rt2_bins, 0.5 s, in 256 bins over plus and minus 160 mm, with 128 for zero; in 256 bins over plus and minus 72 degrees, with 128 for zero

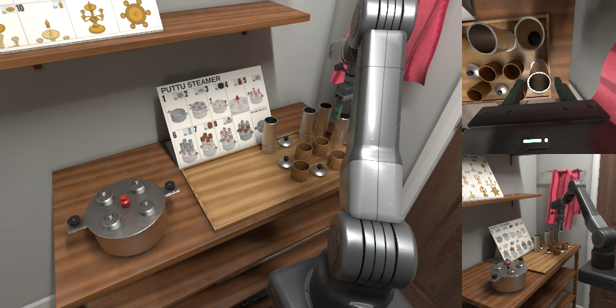R 580 -381 157, 0 0 -100, 12 -99 0, 64. Base. Camera -124 322 703, 73 -27 -63, -35 -94 -1

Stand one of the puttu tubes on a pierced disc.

0 128 128 104 128 128 128 107 128 128 128
